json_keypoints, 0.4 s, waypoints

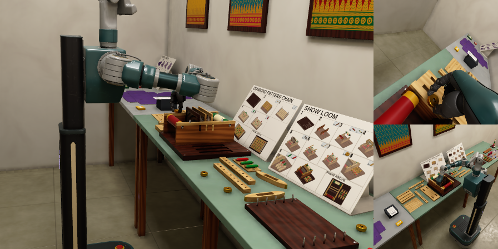R 415 160 942, 0 0 -100, -25 97 0, 2, tips 2 35 125, 29 58 126, 6 44 69, -10 42 62, -22 40 56. Base. Camera -181 -1612 1348, 33 91 -25, 94 -33 5
{"arm": {"points": [415.8, 159.8, 1062.1, 418.0, 149.1, 942.1, 412.4, 170.2, 942.1], "thumb": [1.7, 34.7, 124.7], "index": [28.7, 58.4, 125.9], "middle": [6.4, 44.5, 69.4], "ring": [-9.6, 42.0, 61.5], "little": [-21.8, 40.3, 55.7]}, "base": [0.0, 0.0, 0.000]}

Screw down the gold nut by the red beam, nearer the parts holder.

{"arm": {"points": [415.6, 159.8, 1061.9, 417.6, 150.0, 941.9, 412.5, 169.3, 941.9], "thumb": [15.5, 40.6, 122.9], "index": [19.8, 52.1, 123.0], "ring": [-9.7, 41.9, 61.2], "little": [-21.5, 40.3, 55.3]}, "base": [0.0, 0.1, 0.000]}
